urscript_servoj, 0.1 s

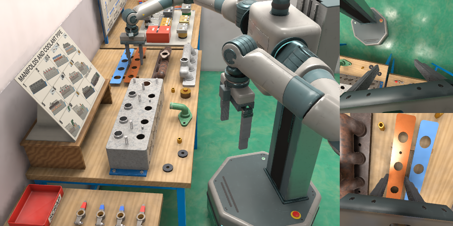R joints 90 71 -101 89 -90 78 -55, 566 -565 35, 0 0 -100, 96 -29 0, 55. L joints 128 79 -97 134 -63 107 -118, 354 400 290, 0 0 -100, -7 100 0, 128. Torso joints 616. Base. Camera 659 1167 970, -12 -79 -60, -98 18 -4
servoj([1.5654, 1.2382, -1.7701, 1.5529, -1.5733, 1.3668, -0.9590]) # right
rq_move(145) # right
servoj([2.2385, 1.3868, -1.6846, 2.3396, -1.0961, 1.8685, -2.0543]) # left
rq_move(0) # left
set_torso([0.616])
set_base([0.000, 0.000, 0.0000])

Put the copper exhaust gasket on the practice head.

servoj([1.6811, 1.2432, -1.7458, 1.5989, -1.5412, 1.4995, -0.9225]) # right
rq_move(165) # right
servoj([2.2371, 1.3890, -1.6855, 2.3417, -1.0985, 1.8670, -2.0551]) # left
set_torso([0.617])
set_base([0.000, 0.000, -0.0001])
